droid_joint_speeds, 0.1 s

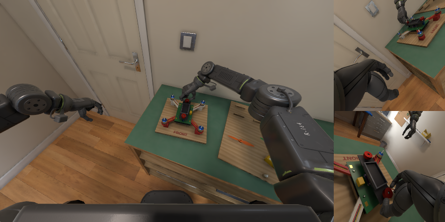R joints 84 25 -95 51 128 -73 -84, 601 -118 95, 0 0 -100, -19 98 0, 18, tips 14 18 91, 14 61 92, 6 37 62, -8 34 55, -18 33 50. L joints 119 92 -120 126 85 -53 7, 429 316 173, 0 0 -100, -87 50 0, 32, tips 13 -17 104, 20 -62 105, 5 -62 105, -8 -34 55, -18 -32 50. Torso joints 755. Base. Head 0 50. Camera 131 1 561, 64 0 -77, 0 -100 0

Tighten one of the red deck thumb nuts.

[0.03, 0.04, -0.02, 0.09, -0.03, 0.08, 0.15, 0.86, 0.000, 0.000, 0.000, 0.000, 0.000, 0.000, 0.000, 0.000, 0.000, 0.000, 0.000, 0.000, 0.000, 0.000, 0.000, 0.00, 0.00, 0.00, 0.01, 0.00, 0.00, 0.01, 0.60, 0.000, 0.000, 0.000, 0.000, 0.000, 0.000, 0.000, 0.000, 0.000, 0.000, 0.000, 0.000, 0.000, 0.000, 0.000, 0.000, 0.000, 0.000, 0.00, 0.00, 0.00]
